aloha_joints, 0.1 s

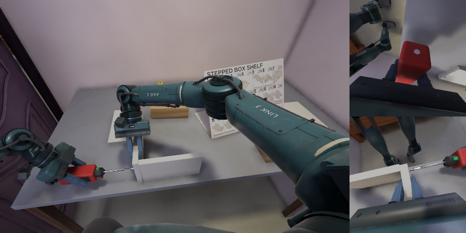R joints 79 8 -100 52 -63 93 -124, 459 -31 104, -54 13 -83, 24 97 0, 18. L joints 78 42 -102 83 -62 60 104, 465 141 74, -19 -50 -85, 97 -25 -7, 42. Torso joints 403. Base. Head -22 42. Camera 107 -31 578, 69 -28 -67, -37 -93 0
[1.356, 0.728, -1.786, 1.440, -1.086, 1.051, 1.823, 0.38, 1.385, 0.131, -1.748, 0.904, -1.095, 1.622, -2.157, 0.16, 0.403, 0.000, 0.000, 0.000, -0.382, 0.733]

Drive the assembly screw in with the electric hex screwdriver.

[1.356, 0.726, -1.787, 1.466, -1.100, 1.017, 1.835, 0.29, 1.382, 0.133, -1.740, 0.913, -1.088, 1.596, -2.142, 0.00, 0.403, 0.000, 0.000, 0.000, -0.382, 0.733]
